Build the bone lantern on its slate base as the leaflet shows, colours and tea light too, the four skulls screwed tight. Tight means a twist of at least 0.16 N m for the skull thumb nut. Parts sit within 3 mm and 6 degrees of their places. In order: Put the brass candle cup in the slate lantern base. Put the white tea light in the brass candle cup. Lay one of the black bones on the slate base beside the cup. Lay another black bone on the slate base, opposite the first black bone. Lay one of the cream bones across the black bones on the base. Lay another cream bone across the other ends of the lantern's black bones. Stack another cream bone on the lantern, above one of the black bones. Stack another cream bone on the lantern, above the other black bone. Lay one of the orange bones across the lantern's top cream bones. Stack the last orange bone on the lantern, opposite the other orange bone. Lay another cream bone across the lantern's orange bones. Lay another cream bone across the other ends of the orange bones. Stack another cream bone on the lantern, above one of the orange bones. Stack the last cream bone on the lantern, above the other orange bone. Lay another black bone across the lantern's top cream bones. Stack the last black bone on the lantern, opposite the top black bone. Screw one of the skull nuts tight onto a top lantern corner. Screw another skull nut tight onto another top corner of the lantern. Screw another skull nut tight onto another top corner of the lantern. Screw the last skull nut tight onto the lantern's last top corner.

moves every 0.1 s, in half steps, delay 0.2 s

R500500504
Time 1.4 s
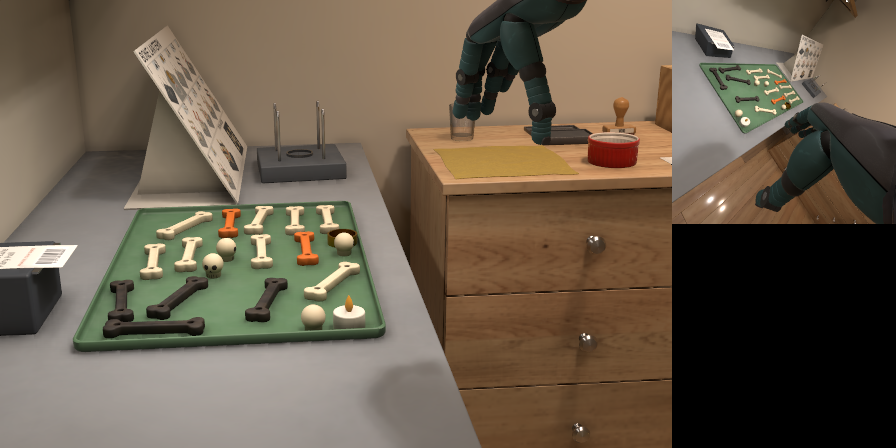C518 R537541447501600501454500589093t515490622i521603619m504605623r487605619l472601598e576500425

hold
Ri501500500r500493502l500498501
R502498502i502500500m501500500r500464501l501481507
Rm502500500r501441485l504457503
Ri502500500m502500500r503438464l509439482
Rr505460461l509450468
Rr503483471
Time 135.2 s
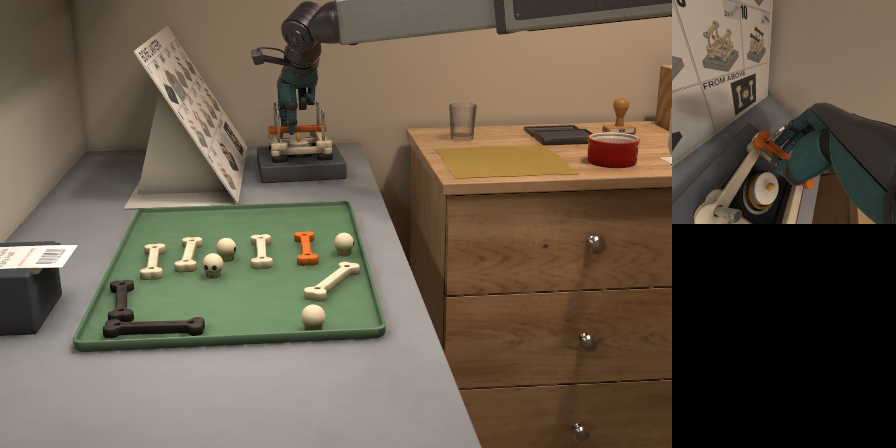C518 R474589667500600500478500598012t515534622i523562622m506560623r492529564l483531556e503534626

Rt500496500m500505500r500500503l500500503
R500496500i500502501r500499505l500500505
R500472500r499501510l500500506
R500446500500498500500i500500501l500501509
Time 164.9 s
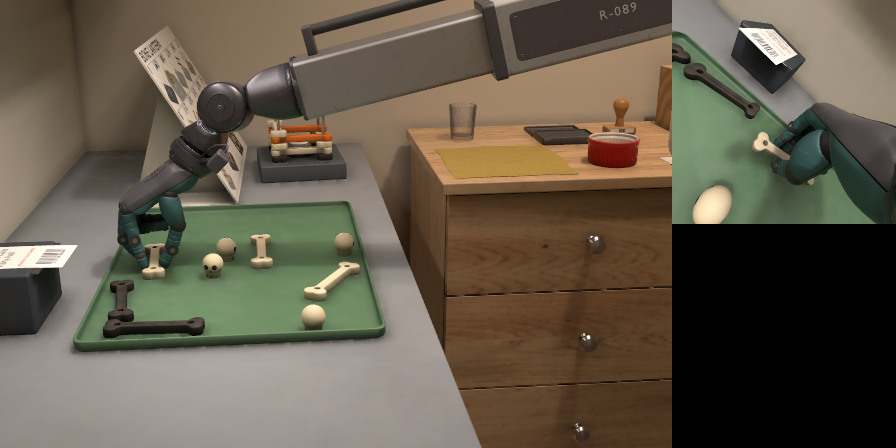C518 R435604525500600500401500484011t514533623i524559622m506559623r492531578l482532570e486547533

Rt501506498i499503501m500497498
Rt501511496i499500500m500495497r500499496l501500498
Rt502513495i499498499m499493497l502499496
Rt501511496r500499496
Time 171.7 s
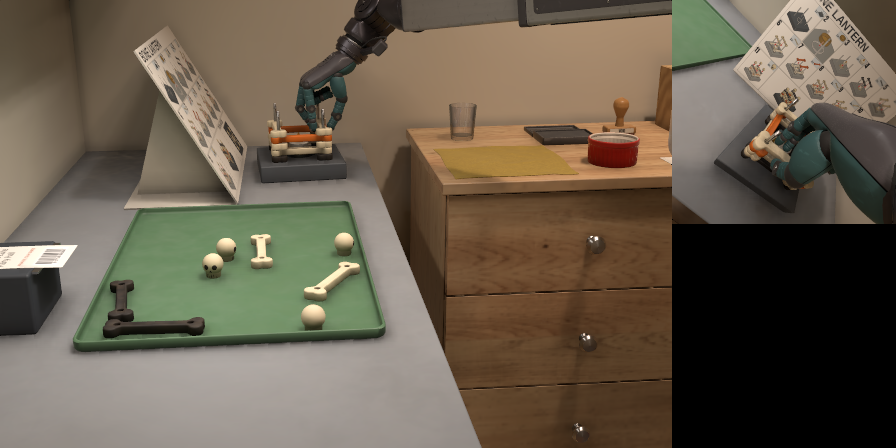C518 R490586655500600500402500480021t514529622i523565623m506566623r492528568l483530560e532531645

R500446498r500501503l500501505
R498432492500502500500r500501503l500501502
R498432478m500499500l500501502
R499454452500506498500l500501502
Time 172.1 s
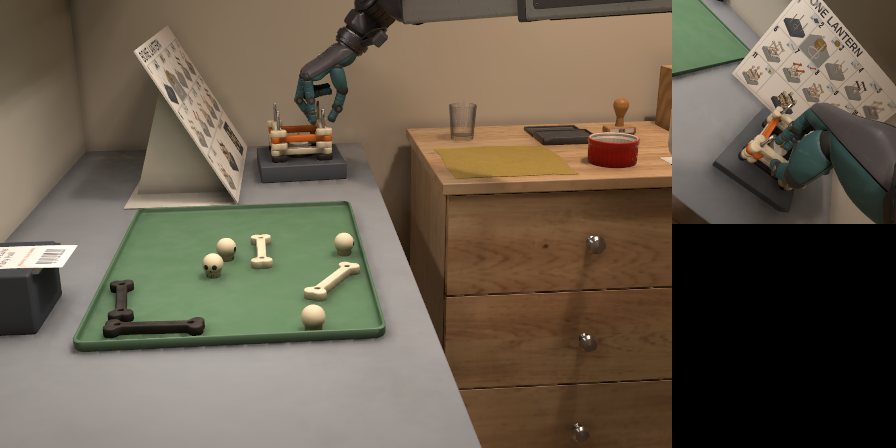C518 R490576654500600500402500481022t515529622i523566623m506566623r492531576l482532568e533523644

R501478424500510498500r500500501
R498498400500512498500
R498508382498514498500
R498518372498516496500
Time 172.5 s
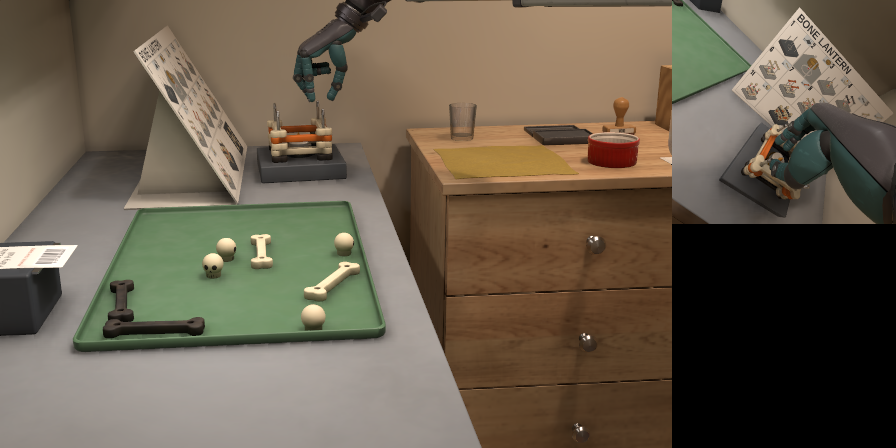C518 R490570639501600501401501487021t515529622i523566623m506566623r492531578l482532570e534517628

R498524372500516496500
R498528374500516498500
R500528374498516498500
R500526372498516498500
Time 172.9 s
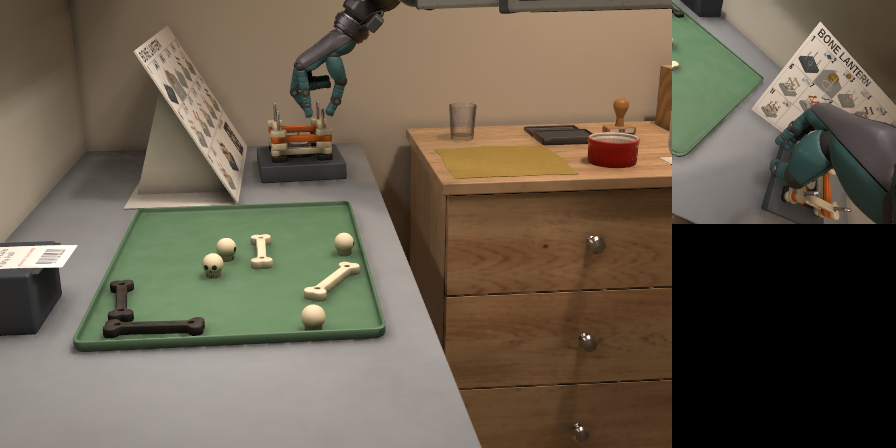C518 R489573615503600501400503498021t515529622i523566623m506565623r492531578l482532570e536520601

R498526372498516496500
R498526374498516496500
R498526372498516498500
R498526374498514498500
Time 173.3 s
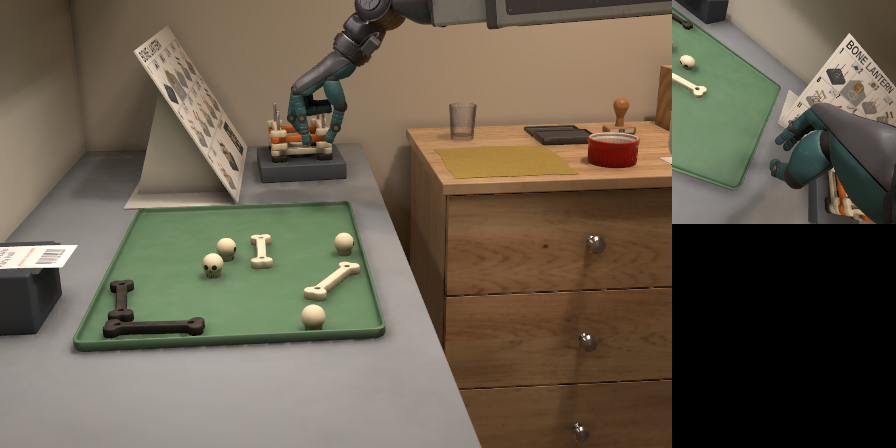C518 R489580585505600499401505512021t515529622i523566623m506565623r492531578l482532570e537524575

R498526372498514498500
R498526374498516496500
R500526374498516496500
R500526376498516498500
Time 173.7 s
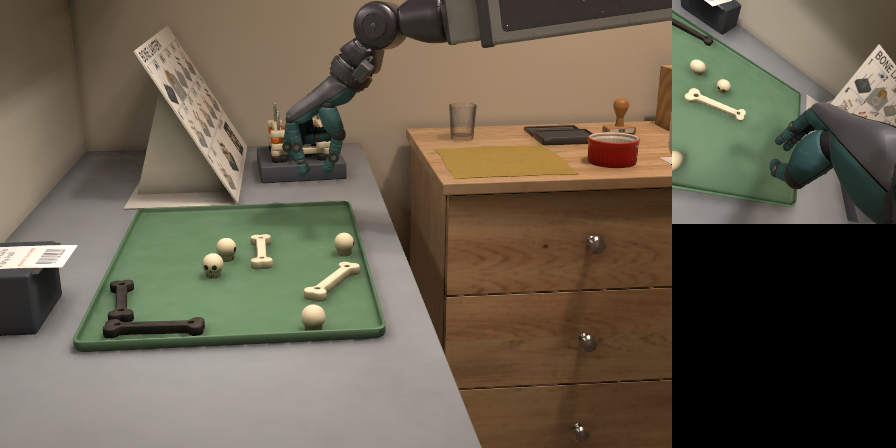C518 R489585557507600499403507523021t515529622i523566623m506565623r492531578l482532570e538528550

R502526374498516498500
R502526374496516498500
R504526376496516496500
R504524386496514496500
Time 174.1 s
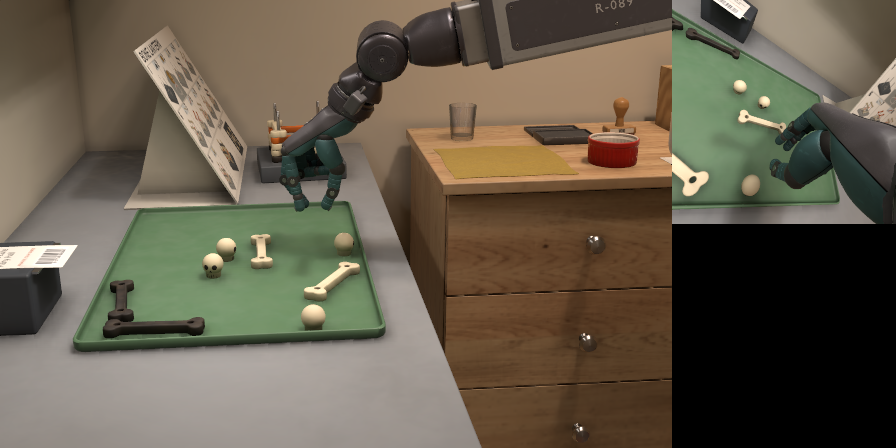C518 R490590534508600498406508533021t515529622i523566623m506565623r492531578l482532570e537532526

R504520402498512498500
R503518424498510498500
R501516450498506498500
R502510476
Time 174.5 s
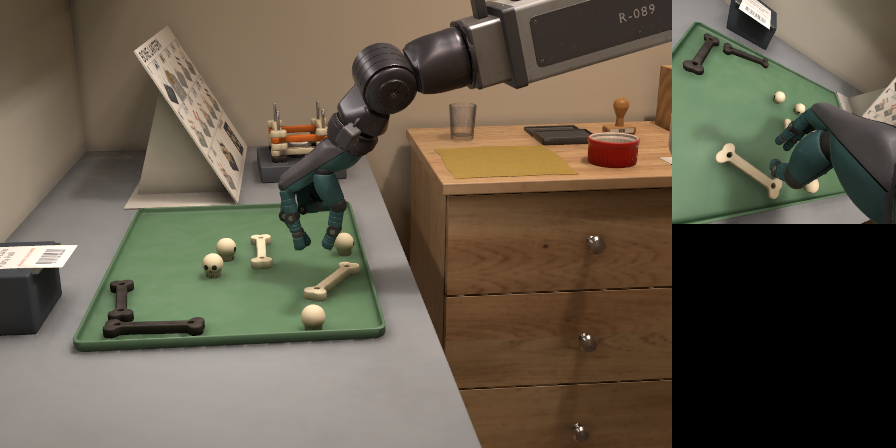C518 R491595510509600496410509542021t515529622i523566623m506565623r492531578l482532570e536536507

hold
R498500502498500500500
hold
R502502502
